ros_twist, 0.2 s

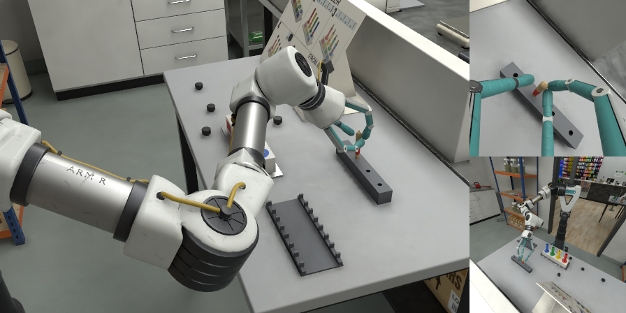R 776 -259 88, 69 -2 -72, -3 -100 0, 16, tips 0 -29 200, 6 3 199, -6 3 200. Base. Camera 41 -855 679, 47 68 -56, 80 -60 -6

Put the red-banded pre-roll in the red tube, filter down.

twist: {linear: {x: 0.000, y: 0.000, z: 0.000}, angular: {x: 0.00, y: 0.00, z: 0.00}}
gripper: {position: 0.014}
thumb: {thumb_x: 0.000, thumb_y: 0.012, thumb_z: 0.005}
index: {index_x: 0.000, index_y: 0.000, index_z: 0.000}
middle: {middle_x: 0.000, middle_y: 0.000, middle_z: 0.000}
cmd_vel: {linear: {x: 0.000, y: 0.000}, angular: {z: 0.00}}
